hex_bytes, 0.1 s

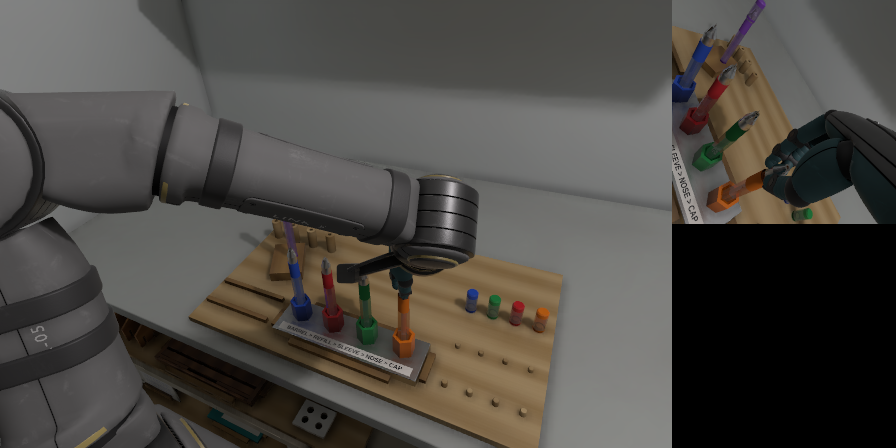R 51 396 396, -1 100 4, 2 -4 100, 5, tips 12 29 104, 21 45 105, 6 48 105. Base. Camera 1354, -5 59 81, 100 9 0

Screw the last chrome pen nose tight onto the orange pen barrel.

7FF7FD7F87FC7E4A77FFF800800800800800800800800800800800800
